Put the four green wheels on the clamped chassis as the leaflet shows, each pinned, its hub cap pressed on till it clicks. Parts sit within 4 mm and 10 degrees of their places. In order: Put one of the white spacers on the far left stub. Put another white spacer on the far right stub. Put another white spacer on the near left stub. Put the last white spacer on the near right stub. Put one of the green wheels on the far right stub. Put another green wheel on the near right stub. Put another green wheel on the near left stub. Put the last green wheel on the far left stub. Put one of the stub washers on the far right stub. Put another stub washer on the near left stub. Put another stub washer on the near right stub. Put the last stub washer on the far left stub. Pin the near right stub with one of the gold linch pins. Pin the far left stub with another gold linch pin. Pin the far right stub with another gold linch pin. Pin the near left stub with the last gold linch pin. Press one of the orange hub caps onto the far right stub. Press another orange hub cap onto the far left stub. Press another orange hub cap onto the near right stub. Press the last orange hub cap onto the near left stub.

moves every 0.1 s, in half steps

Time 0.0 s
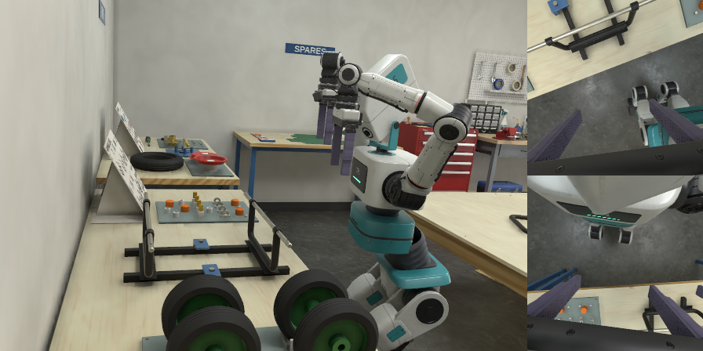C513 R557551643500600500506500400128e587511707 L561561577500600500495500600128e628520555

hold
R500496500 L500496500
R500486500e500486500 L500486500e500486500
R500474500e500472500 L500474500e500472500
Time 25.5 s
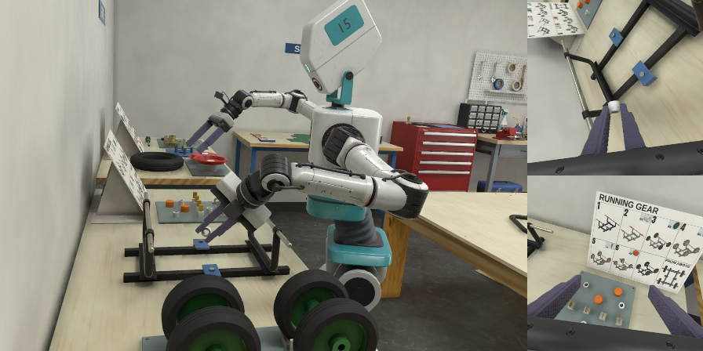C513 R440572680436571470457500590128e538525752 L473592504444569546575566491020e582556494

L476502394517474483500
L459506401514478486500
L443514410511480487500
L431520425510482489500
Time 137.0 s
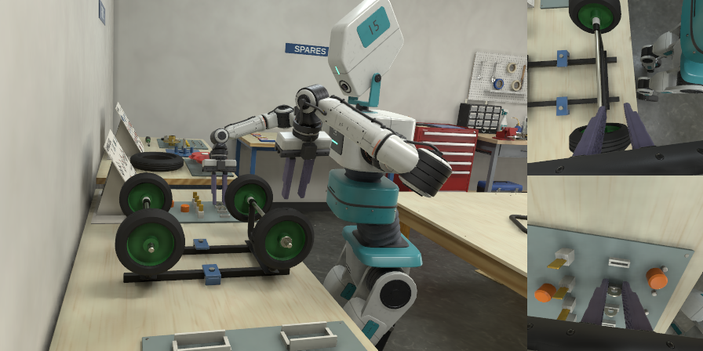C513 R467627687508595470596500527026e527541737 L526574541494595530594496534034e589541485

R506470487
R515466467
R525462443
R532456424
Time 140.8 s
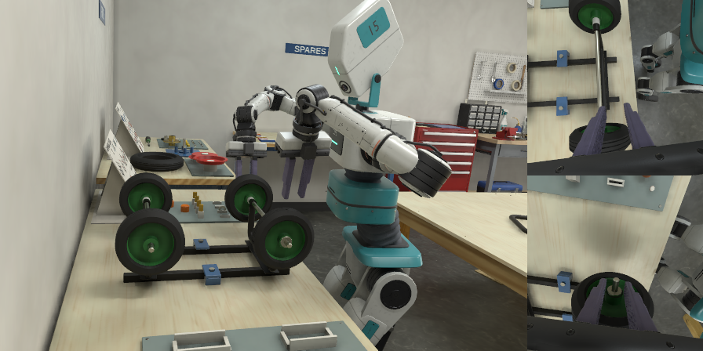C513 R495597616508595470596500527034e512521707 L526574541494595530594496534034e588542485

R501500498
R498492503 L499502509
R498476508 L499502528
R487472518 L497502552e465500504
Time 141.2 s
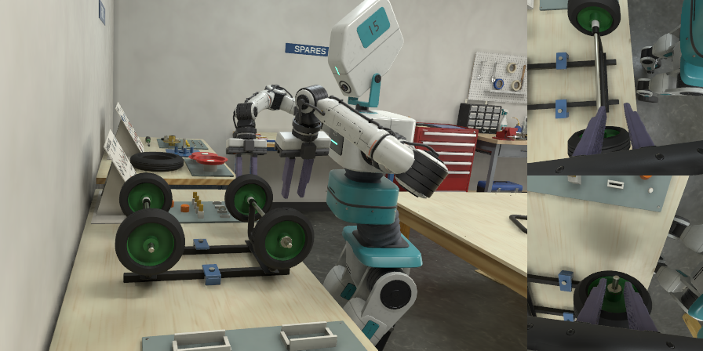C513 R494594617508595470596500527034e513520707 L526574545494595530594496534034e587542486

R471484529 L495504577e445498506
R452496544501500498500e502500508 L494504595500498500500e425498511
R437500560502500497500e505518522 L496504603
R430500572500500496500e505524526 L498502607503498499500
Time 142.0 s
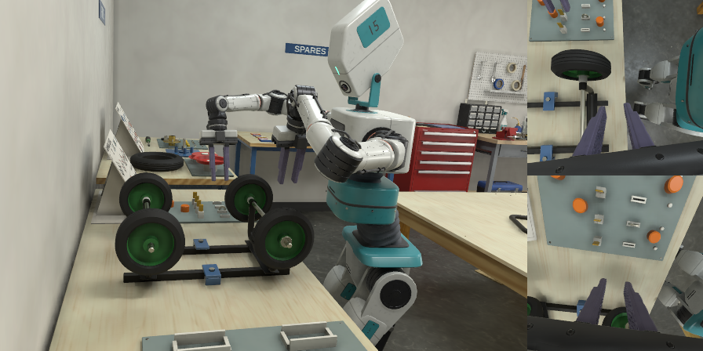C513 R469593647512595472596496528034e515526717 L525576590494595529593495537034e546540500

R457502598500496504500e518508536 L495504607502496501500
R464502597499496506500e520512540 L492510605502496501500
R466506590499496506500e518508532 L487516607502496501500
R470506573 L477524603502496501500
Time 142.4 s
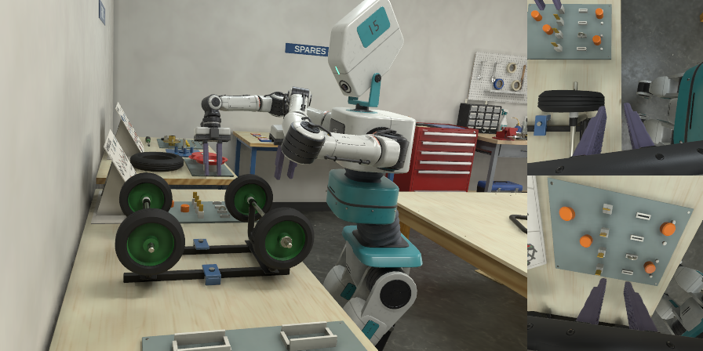C513 R461594668510595471595500531034e519528725 L523578614492596528592495540034e527535520

R479504550 L471532597
R488502528 L465542591
R494500510 L459548587502502504500
R499500502 L451554580501502505500
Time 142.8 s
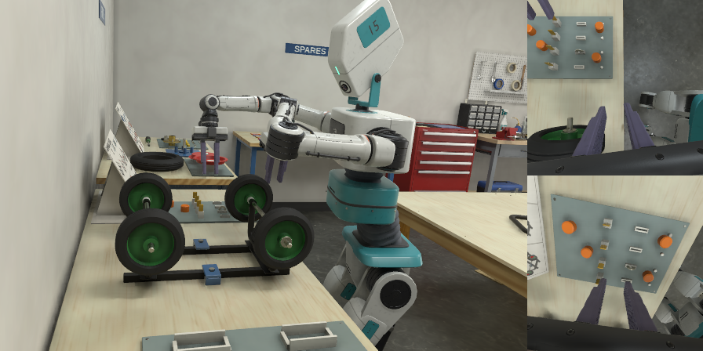C513 R459594673510595471595500531034e520529726 L515588634492596528592496540034e517538539

R500500500 L447558575501504505500
L445562572
L443564566501504503500
R500500500499498502500 L442564561500504504500e494528555
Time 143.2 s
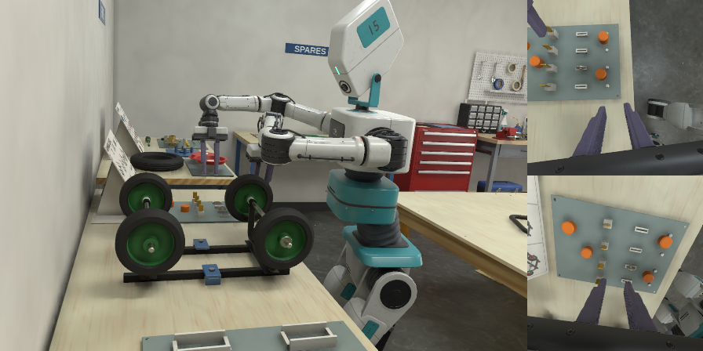C513 R459594673509595471595500531034e520529726 L504602650491596528593498537034e514545554

L446560554e498526550
R500500500500500500500 L455550543502500504500e499520539
L466538529e500516526
L477520514e501510514
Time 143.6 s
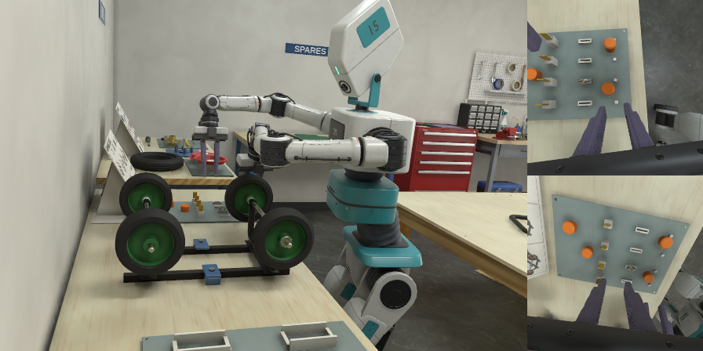C513 R458594673509595471595500531034e520529726 L495611659490595529593499536034e514549565

L490508505e501506503
Le500502500
hold
hold
B504500497
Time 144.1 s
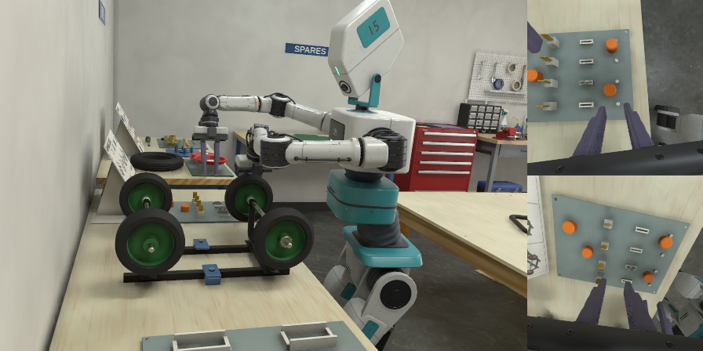C513 R459594673509595471595500531034e520529726 L495612659489595529593500536034e514550565

L500500500500502500500 B516500491
L498502499 B532499483
B544499477
B548499474
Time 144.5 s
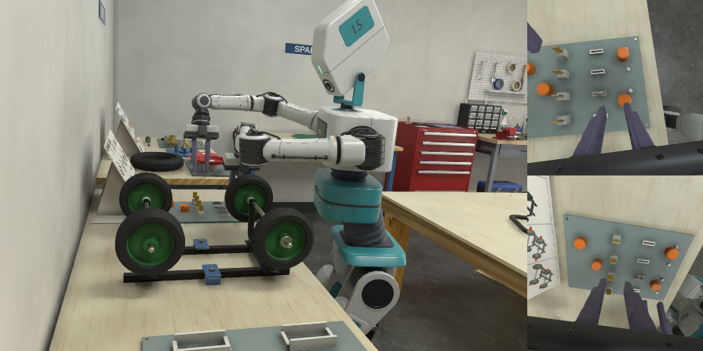C513 R446594681507595470597500526034e512529729 L482612664491595530595500530034e499550568

B544499477
B532500483
B515500492
hold
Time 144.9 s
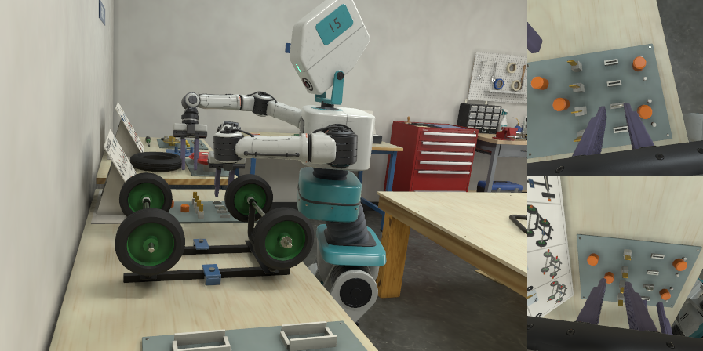C513 R437594687507595470598500522034e503529733 L471612669493595530597499526034e481550573

hold
hold
hold
hold
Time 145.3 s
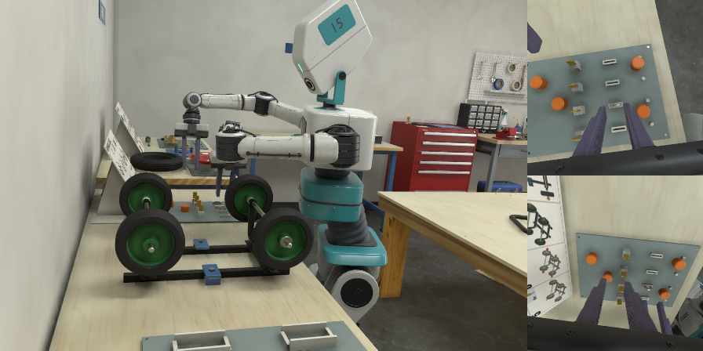C513 R438594686506595470598500522034e504529733 L473612668492595530596500526034e482550573

hold
L500514500
L501530498
L501546498
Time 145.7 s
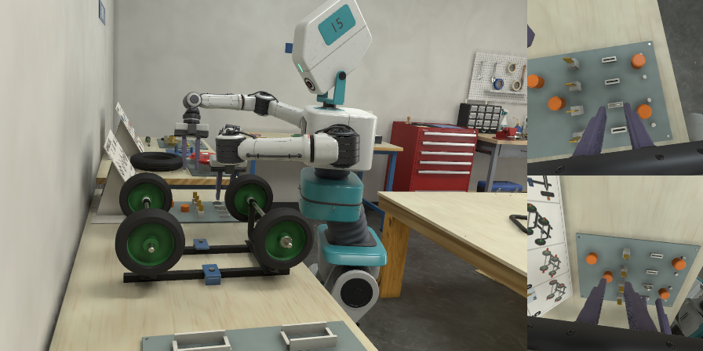C513 R438594686506595470598500522034e504529733 L473615668492595530596500526034e482551573

L499552497
L499548497
L500536500
L500524500
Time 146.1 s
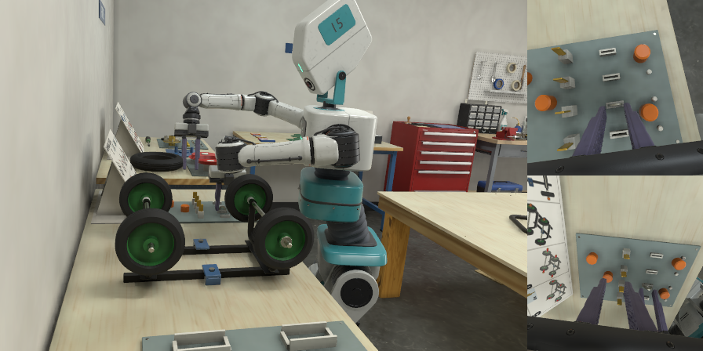C513 R438594686506595470598500522034e504529733 L472625668492595530596500526034e483557573

L500516500
hold
hold
L500500500
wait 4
L501500498
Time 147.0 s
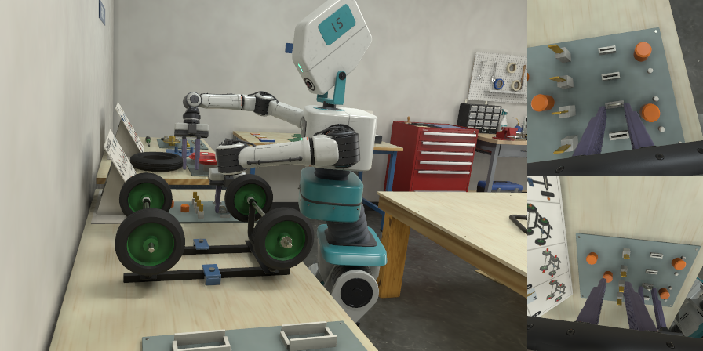C513 R438594686506595470598500522034e504529733 L472627668492595530596500526034e483558573

hold
hold
hold
L500500500500500500466
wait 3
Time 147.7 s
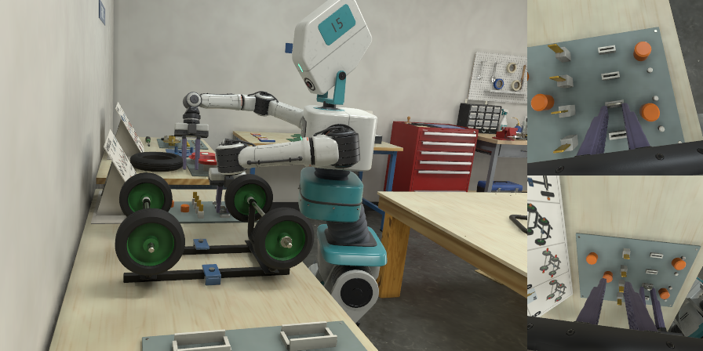C513 R438594686506595470598500522034e504529733 L473627668492595530596500526027e483558573

hold
hold
L500492500
L500478500
L497466492
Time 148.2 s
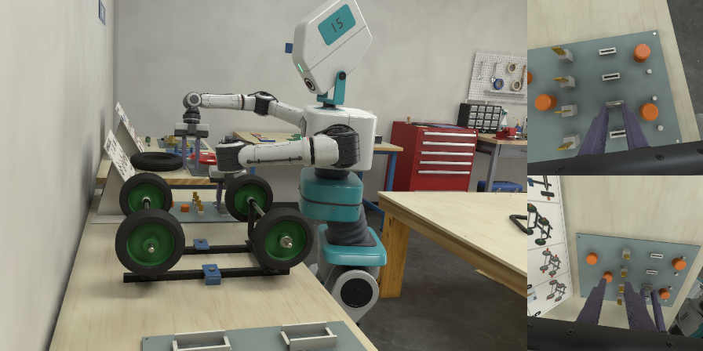C513 R438594686506595470598500522034e504529733 L472624668492595530596500526026e483557572

L492458476
L484456450498500499500e493472454
L477458427e495470433
L475460410e500478418
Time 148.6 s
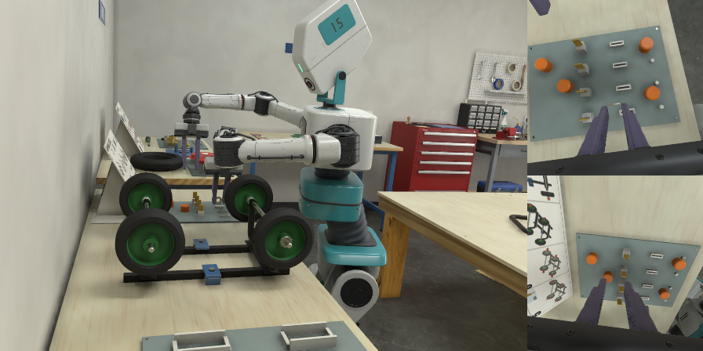C513 R438594686506595470598500522034e504529733 L469616658492595530596500527026e482552563

L476466402498498499500e507484408
L478470398e513484409
L482472398496498498500e519484409
L484474395e524484418
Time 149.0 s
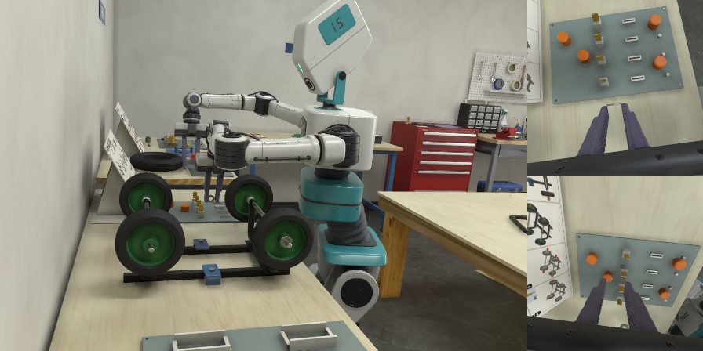C513 R438594686506595470598500522034e504529733 L464608633492595529596500528026e485548542

L486474396496500498500e530482415
Re500500500 L490474395496498498500
L493476395495498497500e540486422
L495474395496498500500
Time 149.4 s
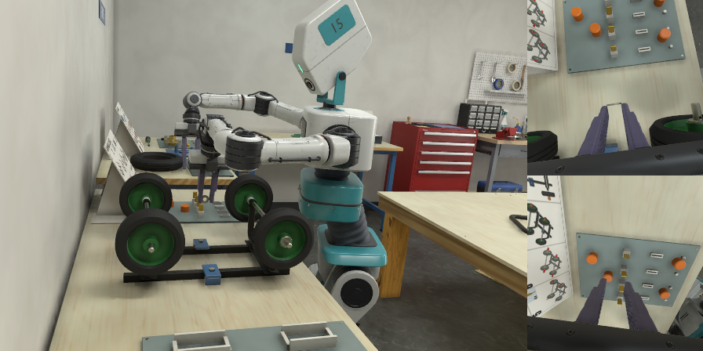C513 R438594686506595470598500522034e504529733 L462602609492596526596500529026e493544523

L500478394496498500500
L502474394496498500500
L505474393495498497500
L508474395496498500500
